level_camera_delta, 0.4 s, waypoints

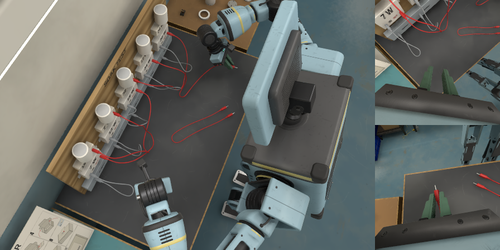R 209 1322 809, 56 81 -17, -30 0 -95, 11. L -101 1148 229, -8 95 30, 98 1 22, 24. Base. Camera 1446, 1 93 36, 100 -1 0

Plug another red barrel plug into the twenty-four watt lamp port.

R464470513501561500489 L500500500 B500500500
